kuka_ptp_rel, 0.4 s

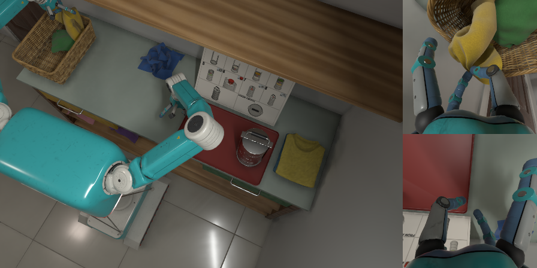R joints 122 67 -124 113 114 -60 3, 429 -274 134, 0 -1 -100, 65 76 0, 24, tips 0 -19 123, 96 0 108, 0 19 123, -96 0 108. L joints 87 69 -76 63 -87 67 -166, 651 462 196, 44 0 -90, -90 0 -44, 0, tips 0 10 121, 75 0 122, 0 -3 122, -76 0 121. Torso joints 381. Base. Camera -44 -583 1330, 31 14 -94, 40 -92 0

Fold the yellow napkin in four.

R: GRIP(23.7)
L: PTP_REL {A1 -0.27, A2 -0.03, A3 -0.04, A4 0.16, A5 -0.09, A6 -0.30, A7 0.15}
